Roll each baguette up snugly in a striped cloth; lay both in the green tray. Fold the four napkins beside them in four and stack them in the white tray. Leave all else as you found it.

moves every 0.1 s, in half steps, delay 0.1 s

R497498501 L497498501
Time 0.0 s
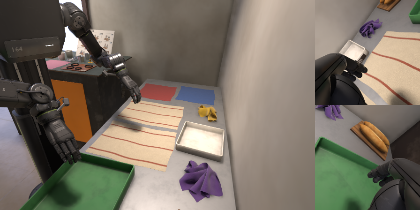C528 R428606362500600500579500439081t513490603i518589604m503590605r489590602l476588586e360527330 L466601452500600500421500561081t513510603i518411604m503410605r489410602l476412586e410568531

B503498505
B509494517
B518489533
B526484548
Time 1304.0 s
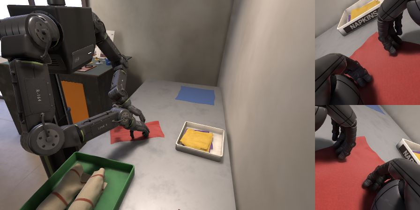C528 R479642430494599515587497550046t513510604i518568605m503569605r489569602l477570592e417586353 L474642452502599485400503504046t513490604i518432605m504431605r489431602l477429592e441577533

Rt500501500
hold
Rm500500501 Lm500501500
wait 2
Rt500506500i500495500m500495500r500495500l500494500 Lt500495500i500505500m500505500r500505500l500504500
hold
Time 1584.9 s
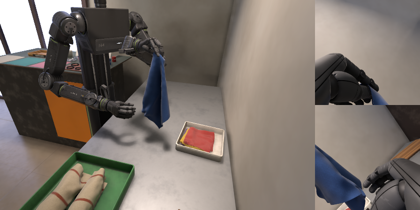C528 R473601432596513525526491404041t513513605i517566606m503566605r490566602l477567592e359588476 L502540429558553438456584531000t512459604i521455606m502461605r490462602l477461592e501572522

R501498510 L500498500500488500500
R500498507 L500500500500492500500e476508490
R501498505 L499498502
hold
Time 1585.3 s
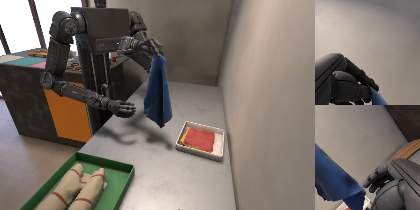C528 R473601433596514523524491403041t513513605i517566606m503566605r490566602l477567592e360588478 L502540429563553443454585527000t512459604i521455606m502461605r490462602l477461592e494574520

hold
hold
hold
hold
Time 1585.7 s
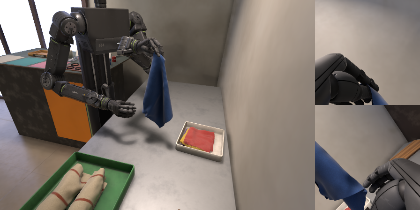C528 R473601433596514523524491403041t513513605i517566606m503566605r490566602l477567592e360588478 L502540429563552443454585527000t512459604i521455606m502461605r490462602l477461592e493575520

R500498504
hold
hold
hold
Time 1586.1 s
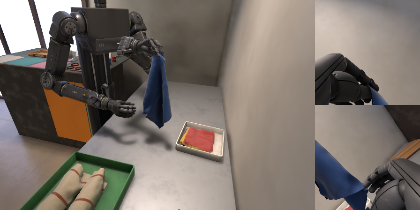C528 R473601433596514523524491403041t513513605i517566606m503566605r490566602l477567592e360588478 L502540429563552443454585527000t512459604i521455606m502461605r490462602l477461592e493575520

hold
hold
hold
hold
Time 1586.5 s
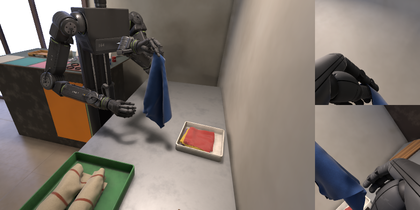C528 R473601433596514523524491403041t513513605i517566606m503566605r490566602l477567592e360588478 L502540429563552443454585527000t512459604i521455606m502461605r490462602l477461592e493575520

hold
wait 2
R498498499 L500498504500502500500
R498498496 L499498506500506500500e499506509
R495498492500498500500 L498498508500510500500e496512514
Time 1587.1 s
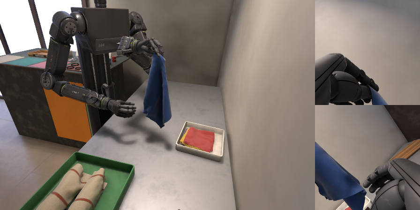C528 R473601433596514523524491403041t513513605i517566606m503566605r490566602l477567592e360588478 L502540429563552443454585527000t512459604i521455606m502461605r490462602l477461592e493575520

R493498491 L497500510500514500500e495516520
R493498489500496500500 L496500511500516500500e497516524
R491498488501496498500 L495498513500520500500e507514527
R489498484501494498500 L496498514500522500500
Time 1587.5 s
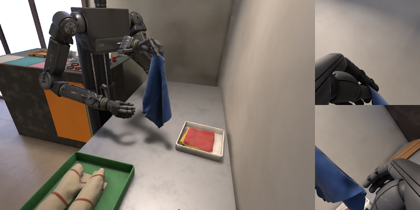C528 R472601431596514524525491404041t513513605i517566606m503566605r490566602l477567592e359588476 L501540430559553439456585530000t512459604i521455606m502461605r490462602l477461592e492577523

R488498481501494498500 L495498516497526501500
R485496477500492500500 L494498518500528500500
R485496475500492500500 L493498519500532500500e552492542
R483496474498492499500 L493498519500536500500e559486546
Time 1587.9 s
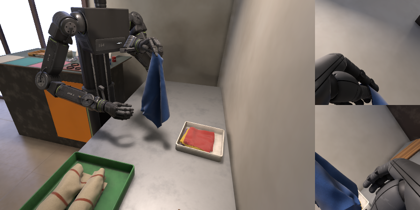C528 R471601428595513528529492405041t513513605i517566606m503566605r490566602l477567592e357586471 L500540431550553431461585536000t512459604i520455606m502461605r490462602l477461592e496579528

R484496472499492497500 L493500519500536500500e559484549
R484498472501492498500 L493500519499538502500e554484550
R484498472501490498500 L492498521499538502500e551482551
R482496471501490498500 L489496519500538500500e564466549
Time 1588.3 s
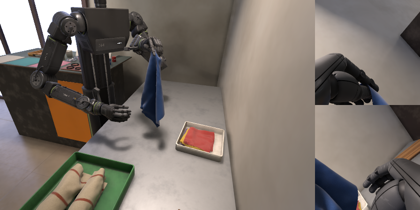C528 R468601423594512532533491406041t513513605i517566606m503566605r490566602l477567592e355584465 L498540434535553423469584544000t512459604i520455606m502460606r490462602l477461592e505576536

R484496472500490500500 L487496518500538500500e611408547
R483498474500492500500 L488498516500538500500e642352547
R486498476500492500500 L497500517502538501500e630336547
R487496478501490498500 L502502517503538502500e594360546
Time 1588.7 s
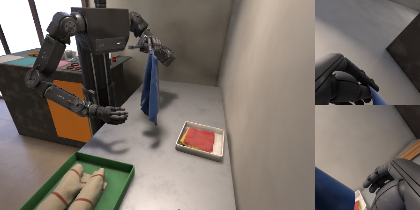C528 R465600418592512537538492408041t513513605i517566606m503566605r490566602l477567592e354581459 L495539436517552416480585549000t512459604i520455606m502460606r490462602l477461592e521565544

R489496480501490498500 L497500517503538502500e559398542
R490496482500490500500 L492500514503538502500e537430536
R493496484498490499500 L488500512502538501500e524450530
R494498487500490500500 L488500512502538501500e518458525
